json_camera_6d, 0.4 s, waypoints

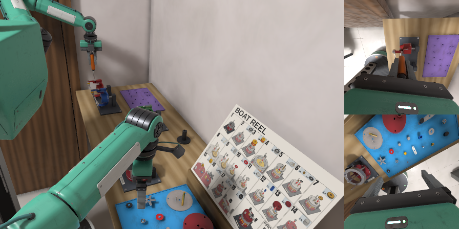R -83 203 706, -8 86 50, 6 51 -86, 110. L -450 -297 1434, -8 85 52, 97 -5 23, 19. Base. Camera 1536, 8 -86 -50
{"right": {"position": [-0.083, 0.203, 0.706], "rotation": [0.995, 0.038, 0.090, 0.058, 0.509, -0.859], "gripper": 0.110}, "left": {"position": [-0.450, -0.297, 1.434], "rotation": [-0.226, -0.527, 0.819, 0.971, -0.052, 0.235], "gripper": 0.019}, "base": [0.000, 0.000, 0.000]}

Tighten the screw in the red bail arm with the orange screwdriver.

{"right": {"position": [-0.083, 0.204, 0.705], "rotation": [0.995, 0.037, 0.090, 0.058, 0.510, -0.858], "gripper": 0.110}, "left": {"position": [-0.450, -0.296, 1.433], "rotation": [-0.224, -0.531, 0.817, 0.971, -0.051, 0.233], "gripper": 0.000}, "base": [0.001, 0.000, 0.000]}
